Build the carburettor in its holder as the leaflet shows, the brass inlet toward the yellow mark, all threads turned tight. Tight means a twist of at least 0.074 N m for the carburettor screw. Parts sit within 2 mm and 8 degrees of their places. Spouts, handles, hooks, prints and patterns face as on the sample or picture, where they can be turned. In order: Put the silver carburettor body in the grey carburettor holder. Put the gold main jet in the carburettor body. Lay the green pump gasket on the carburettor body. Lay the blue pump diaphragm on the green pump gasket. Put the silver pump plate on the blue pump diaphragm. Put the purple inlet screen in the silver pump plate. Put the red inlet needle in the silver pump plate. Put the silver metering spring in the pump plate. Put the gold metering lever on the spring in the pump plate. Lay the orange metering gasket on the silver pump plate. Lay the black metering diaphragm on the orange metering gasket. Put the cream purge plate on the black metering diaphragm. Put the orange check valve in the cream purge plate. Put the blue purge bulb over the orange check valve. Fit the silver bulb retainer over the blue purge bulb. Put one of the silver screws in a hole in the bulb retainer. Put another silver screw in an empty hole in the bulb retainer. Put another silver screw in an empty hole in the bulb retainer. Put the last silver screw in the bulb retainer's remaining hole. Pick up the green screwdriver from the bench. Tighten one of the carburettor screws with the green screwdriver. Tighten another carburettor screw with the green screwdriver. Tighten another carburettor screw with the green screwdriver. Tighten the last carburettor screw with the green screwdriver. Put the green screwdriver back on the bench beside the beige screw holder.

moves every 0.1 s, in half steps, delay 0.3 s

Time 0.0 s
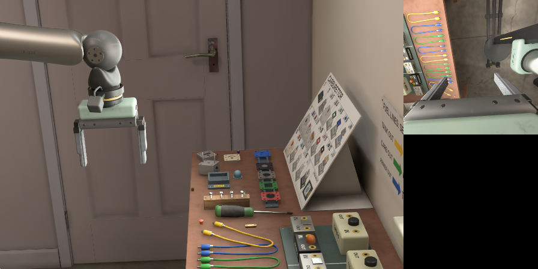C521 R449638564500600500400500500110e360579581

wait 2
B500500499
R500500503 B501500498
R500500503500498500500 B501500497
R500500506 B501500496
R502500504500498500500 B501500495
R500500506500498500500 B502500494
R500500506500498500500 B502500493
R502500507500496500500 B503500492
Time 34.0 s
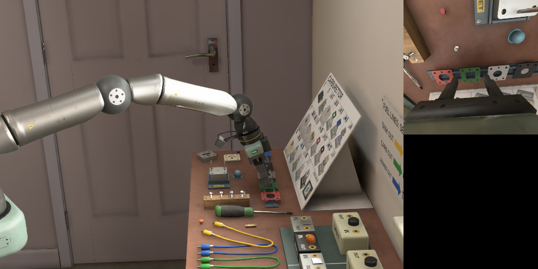C521 R537709690531595500501500600060e437632659

R504510499
R503506499
hold
hold
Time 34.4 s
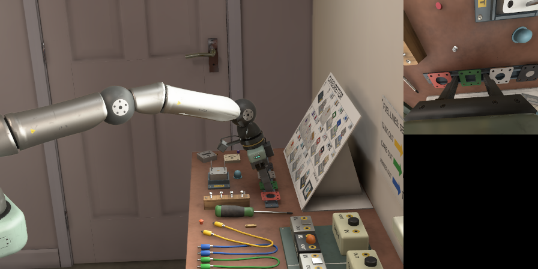C521 R538713690529596500501500600060e439638658

R500502500500500500489
hold
hold
hold
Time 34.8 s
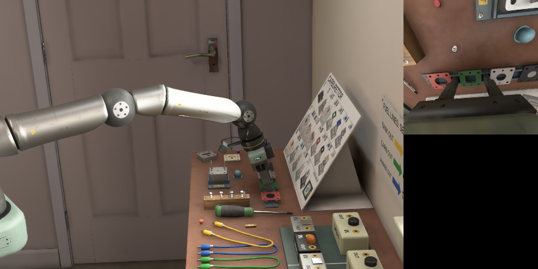C521 R538714690529596500501500600060e439639658

hold
hold
R495486502
R486466503
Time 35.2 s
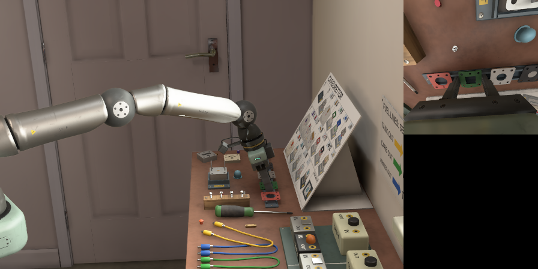C521 R539714690529596500501500600050e439639658

R475442506
R461432509
R444438520
R431454533
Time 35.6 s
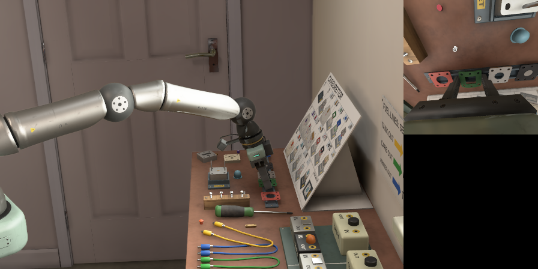C521 R537711690529596500501500600050e438633659

R424476541
R420492546
R422502546
R428506542
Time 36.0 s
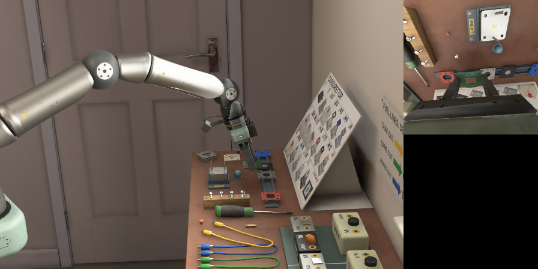C521 R525698695529596500501500600050e429612662

R444506533
R462504523
R483502511
hold
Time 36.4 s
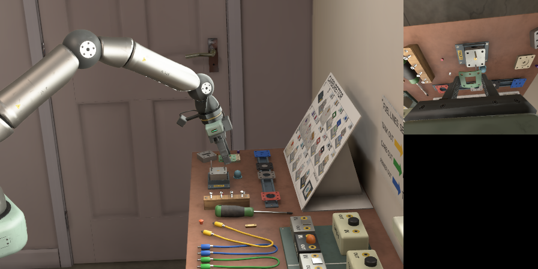C521 R508698705529596500501500600050e418601669

hold
hold
hold
hold
